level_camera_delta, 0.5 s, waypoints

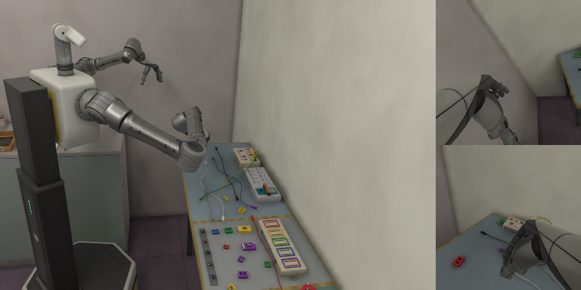R -49 795 1687, -5 91 41, 96 -7 27, 0, tips 18 39 122, 19 60 123, 7 49 67, -11 47 60. L -353 567 2030, 0 100 0, -71 0 -71, 104, tips 9 10 133, 25 -112 135, 7 -113 135, -11 -113 131. Base. Camera 901, 2 42 91, 100 -5 0

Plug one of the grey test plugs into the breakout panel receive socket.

R582460499449486472501t501514494i503487493m500500500r500500500 L500500500500500500500 B500500500
